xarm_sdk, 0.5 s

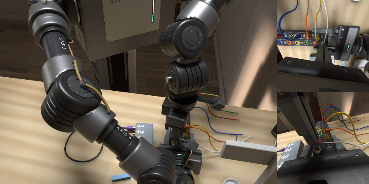R 499 -29 32, -76 59 -26, 61 79 0, 60. L 510 -55 77, 0 0 -100, 65 -76 0, 3. Base. Camera 798 -320 586, -65 33 -68, 46 89 0
right.set_servo_cartesian([499.1, -28.7, 32.1, 179.8, -74.9, 142.3])
right.set_gripper_position(463)
left.set_servo_cartesian([510.2, -54.9, 76.7, 180.0, -0.3, 40.8])
left.set_gripper_position(25)
base.move(0.0, 0.0, 0.0)

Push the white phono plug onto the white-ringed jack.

right.set_servo_cartesian([499.3, -28.6, 30.6, 178.9, -76.0, 143.3])
right.set_gripper_position(385)
left.set_servo_cartesian([510.5, -56.4, 62.3, 180.0, -0.2, 40.8])
left.set_gripper_position(51)
